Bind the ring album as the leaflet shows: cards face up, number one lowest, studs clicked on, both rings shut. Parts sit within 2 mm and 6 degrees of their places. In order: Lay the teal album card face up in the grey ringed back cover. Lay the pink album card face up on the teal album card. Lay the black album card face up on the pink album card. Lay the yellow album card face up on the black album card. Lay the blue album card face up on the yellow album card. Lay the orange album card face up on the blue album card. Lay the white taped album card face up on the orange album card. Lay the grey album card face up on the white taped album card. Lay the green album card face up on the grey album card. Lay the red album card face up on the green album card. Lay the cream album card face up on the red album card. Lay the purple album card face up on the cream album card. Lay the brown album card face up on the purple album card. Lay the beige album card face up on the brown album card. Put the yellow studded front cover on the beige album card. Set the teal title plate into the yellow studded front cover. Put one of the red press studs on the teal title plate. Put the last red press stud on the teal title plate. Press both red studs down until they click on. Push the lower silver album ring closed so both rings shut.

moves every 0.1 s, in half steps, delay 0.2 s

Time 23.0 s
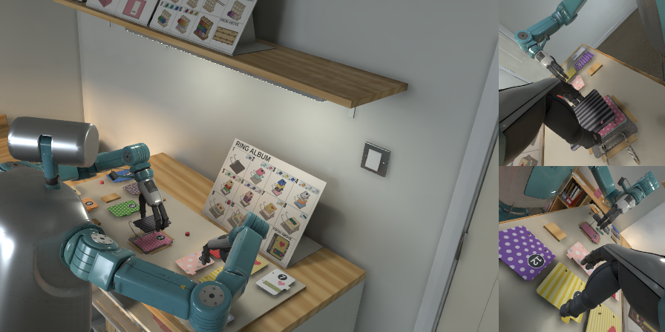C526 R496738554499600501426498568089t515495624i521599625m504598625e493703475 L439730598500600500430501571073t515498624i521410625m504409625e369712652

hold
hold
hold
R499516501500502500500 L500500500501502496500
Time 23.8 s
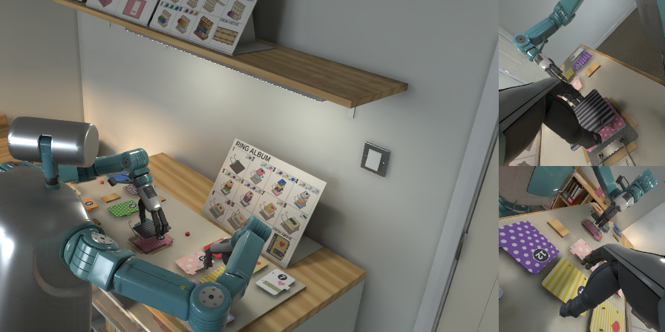C526 R497741554499600501426499568089t515495624i521599625m504598625e493704475 L439733596503600500430502572073t515498624i521410625m504409625e369714651

L500516500
L500524500
L500532500
L500538500
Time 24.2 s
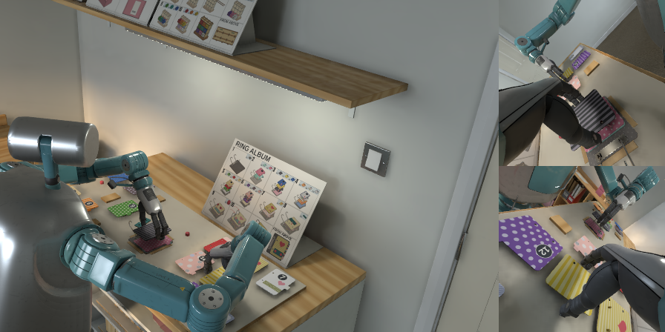C526 R497745554499600501426499568089t515495624i521599625m504598625e493705474 L439735596503600501430502572073t515498624i521410625m504409625e368716651

L500536500
L500522500
hold
hold
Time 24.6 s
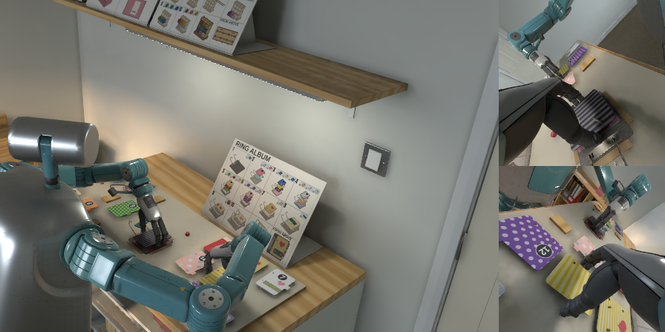C526 R497745554499600501426499568089t515495624i521599625m504598625e493705474 L439742596503600501430502572073t515498624i521410625m504409625e366720650

Rt500504500i500496500m500497500 L500500500t500496501i500502501m500501500
Rt500506500i500491500m500492500 Lt500499500i500501500
Rt500506500i500494500m500490500 Lt500501500i500499500m500499500
Rt500506500i500495500m500495500 Lt500501500m500498500
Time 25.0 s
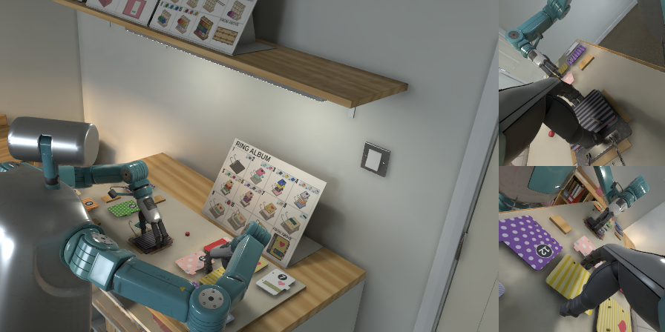C526 R497745554499600501426499568084t515497624i521596625m504597625e493705474 L439743596503600501430502572073t515498624i521409625m504409625e366720650

Rt500503500i500499500m499500500 Lt500502500i500498500m500497500
Rt500505501i500496501m500499500 Lt500502500i500497500m500497500
Lt500505500i500494500m500495500
Rt500505500i500496500m500497500 Lt500505500i500494500m500495500
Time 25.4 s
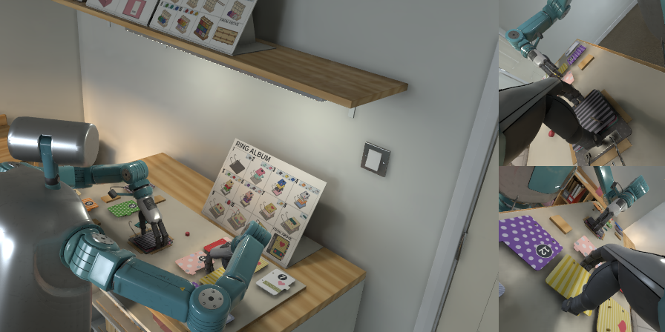C526 R497745554499600501426499568074t515502624i521591625m504591625e493705474 L439743596503600501430502572077t515500624i521408625m504407625e366720650

Rt500505500
hold
L500496500
L500476500
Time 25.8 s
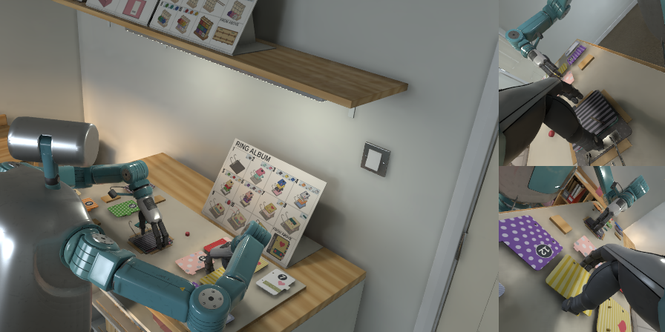C526 R497745554499600501426499568073t515502624i521590625m504590625e493705474 L439743596503600501430502572088t515505624i521401625m504402625e366720650

R500496500 L500452500
R500482500 L500438500
R494468503e503484503 L497442506
R471468522 L486462531
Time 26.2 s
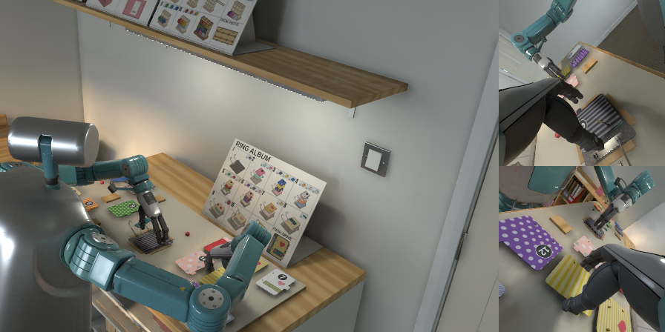C526 R497744554499600501426499568073t515502624i521590625m504590625e493705474 L439737597504600501430502572088t515505624i521401625m504402625e367718651

R445476542500502500500 L472484560501502501500
R426482559 L461496582
R419480563500502500500 L456498594499502501500
R416478563 L453498600
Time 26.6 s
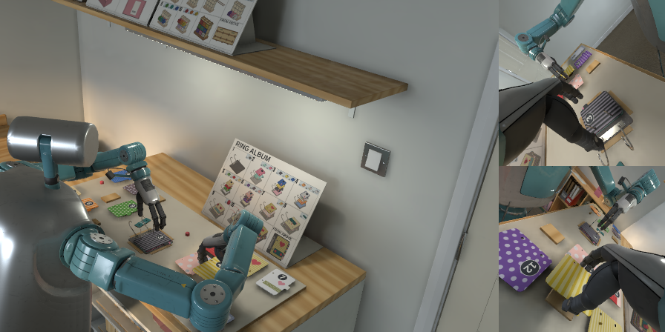C526 R490738559499600501427499568073t515502624i521590625m504590625e494703477 L436730605503600501431501572088t515505624i521401625m504402625e365713653

R414478565501502501500e513500561 L453498600
R416480566501502501500 L453498600500502503500e435486515
R417480565 L453498600
R414482565500502500500 L453502600
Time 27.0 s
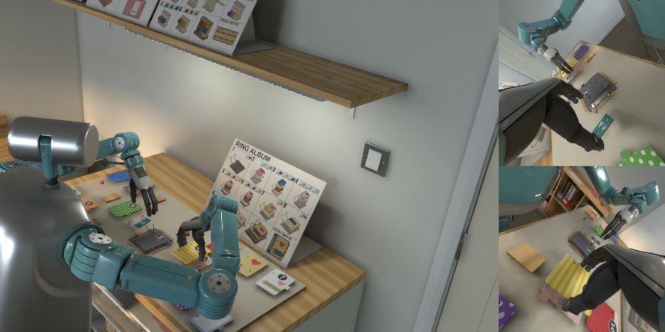C526 R472734573500600501428499569073t515502624i521590625m504590625e497705488 L426729625503600500431502573088t515505624i521401625m504402625e349713657

R414488565 L453510600500502500500
R416492566501502501500 L453514600
R417494565501502501500 L453514600
R428494556503502500500 L453514597500500503500
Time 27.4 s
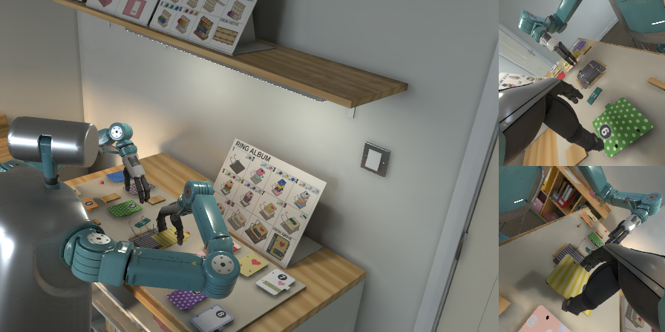C526 R454731586500600500429500570073t515502624i521590625m504590625e497704506 L416730646503600500433502574088t515505624i521401625m504402625e338711659

R444496543503502500500 L453514597500502503500
R471508524501502501500 L453514597
R489520509e497504506 L453514597
R500518500 L452514598501502501500
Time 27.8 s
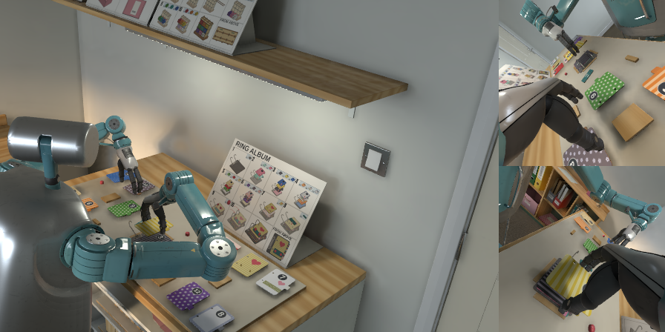C526 R441730597499600501430499571073t515502624i521590625m504590625e494704522 L406733667502600499433502575088t515505624i521401625m504402625e332710659

L453512600
L454514598
R500500500 L457514595503500503500
L465510575503502503500
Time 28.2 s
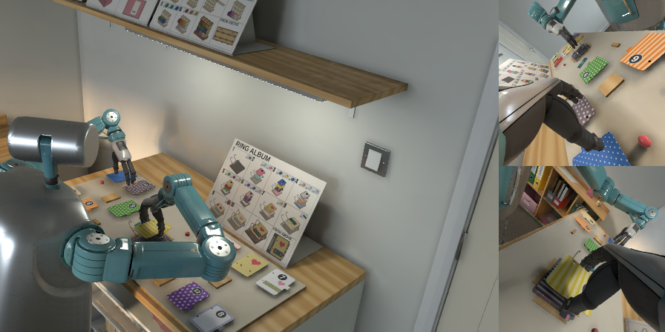C526 R440732598499600501430499571073t515502624i521590625m504590625e494705522 L396736687502600498434503575088t515505624i521401625m504402625e334707660

L477506553
L488502527
L496500510
hold
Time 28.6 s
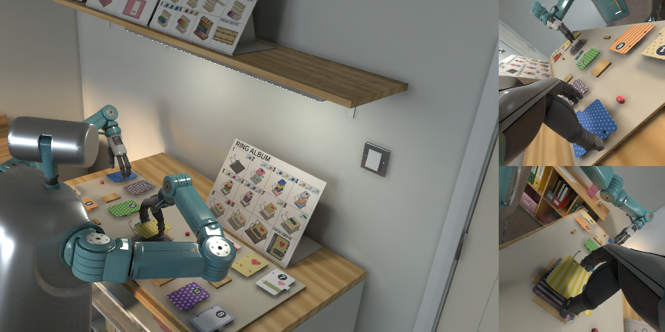C526 R440732598499600501430498571073t515502624i521590625m504590625e494705522 L389738701502600498435502576088t515505624i521401625m504402625e345700661

hold
L503500500
hold
hold
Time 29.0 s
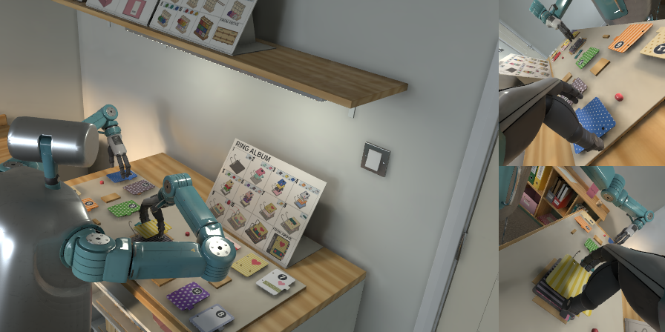C526 R440732598499600501430498571073t515502624i521590625m504590625e494705522 L388738702501600499435501576088t515505624i521401625m504402625e346699661

L503500500
hold
hold
Rt499505500m501498499
hold
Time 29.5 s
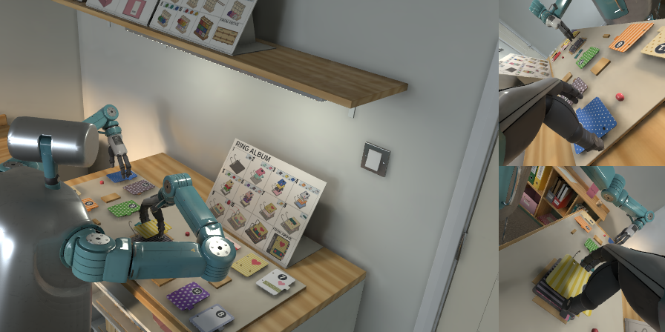C526 R440732598499600501430498571073t515502624i521590625m504590625e494705522 L389738702501600500435501576088t515505624i521401625m504402625e346699660

hold
R499506501499500496500 L499516499499500501500
R497512503496500493500 L497530497
R497514503497500494500 L497532500
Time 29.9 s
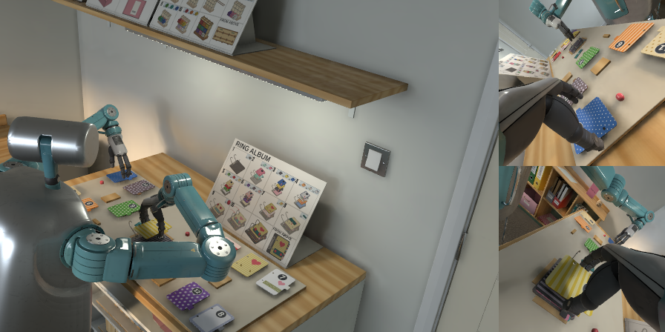C526 R440732598499600501430498571073t515502624i521590625m505590625e494705522 L389738702501600500435501576088t515505624i521401625m504402625e346699660

R500516500 L499524501
R500524497 L501512499
R500530500
R499534501
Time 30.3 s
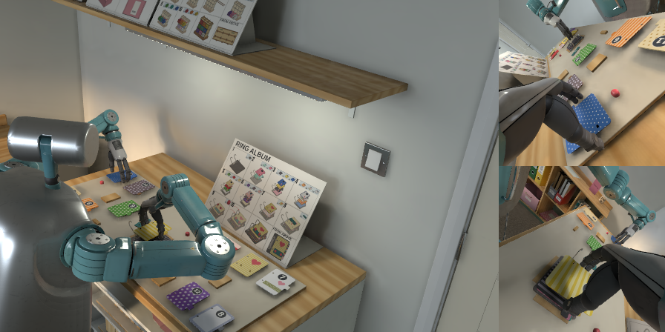C526 R440735598502600499430502571073t514502624i521590625m505590625e493705524 L388744701500600499435501576088t515505624i521401625m504402625e346701660

R500532500
R501520499t501505501m500498501
R500508500
hold
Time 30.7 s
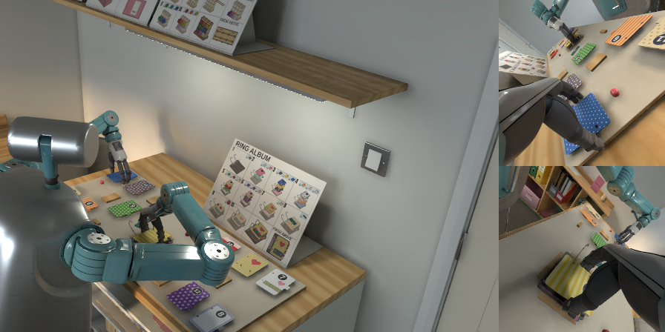C526 R440742598502600499430502571073t514502624i521590625m505590625e493709523 L389745701500600499435501576088t515505624i521401625m504402625e346702660

hold
hold
Rt500503500i500499500m500499500 Lt500493500i500506500m500505500
Rt499500500i500499500m500500499 Lt500489500i500511500m500511500
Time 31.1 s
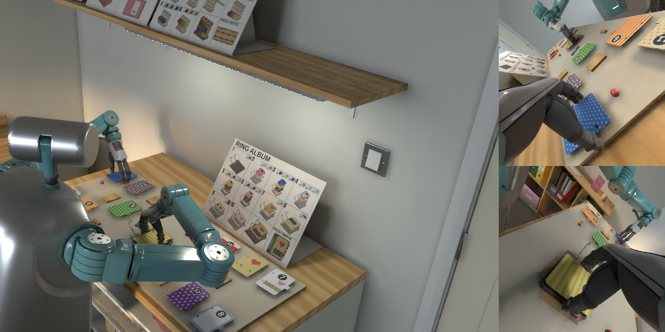C526 R440743598502600499430502571073t515502625i521590625m505590626e493709522 L389744701500600499435501576088t515505624i521401625m504402625e346702660

Rt500499500i500501500m500501500 Lt500495501i500503501m500501500
Rt500498500i500502500m500502500 Lt500499500i500501500m500501500
Rt500498500i500503500m500503500 Lt500497500i500503500m500501500
Rt500497500i500503500m500503500 Lt500492500i500507500m500504500
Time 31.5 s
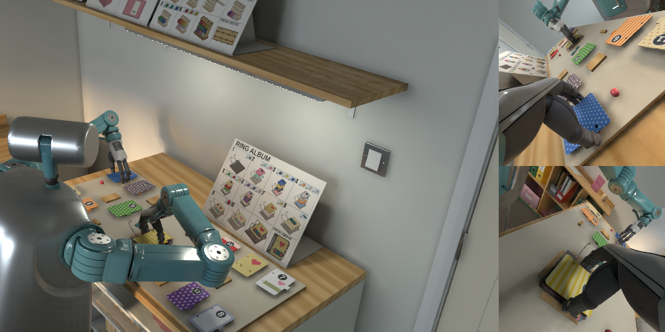C526 R440743598502600499430502571075t515500624i521591625m505591625e493709522 L389744701500600499435501576076t515498625i521407626m504407625e346702660

Rt500495500i500507500m500506500 Lt500492500m500504500
Rt500497500
hold
hold
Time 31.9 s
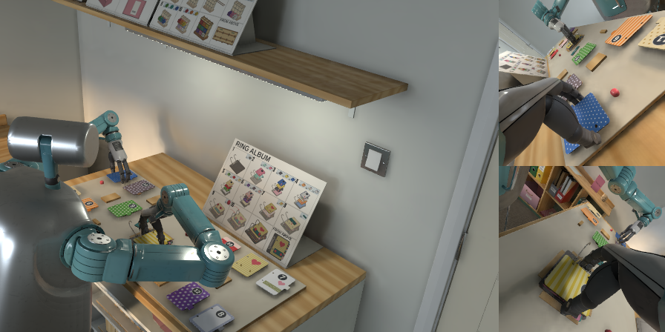C526 R440743598502600499430502571085t515496624i521597625m505596625e493709522 L389744701500600499435501576073t515497624i521409626m504409625e346702660

R500486500
R500464500i500499500
R500446500 L500490500
R500440500 L500474500
